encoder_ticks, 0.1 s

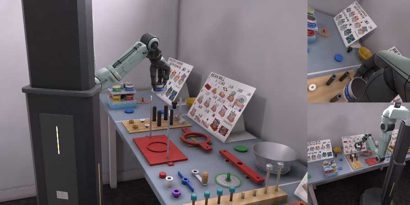R joints 54 -3 131 19 -95 -26, 383 -273 239, 0 0 -100, 94 -34 0, 44, tips 19 23 149, 31 85 150, 8 86 150, -13 51 68. Torso joints 786. Base. Camera -1094 -513 600, 94 17 -29, 18 -98 2
2659,2010,3537,2269,964,1750,44,19,23,149,31,85,150,8,86,150,-13,51,68,786,0,0,2048

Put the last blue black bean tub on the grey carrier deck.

2659,2009,3539,2269,964,1751,29,19,36,147,30,79,149,8,79,148,-13,50,68,786,28,1,2111
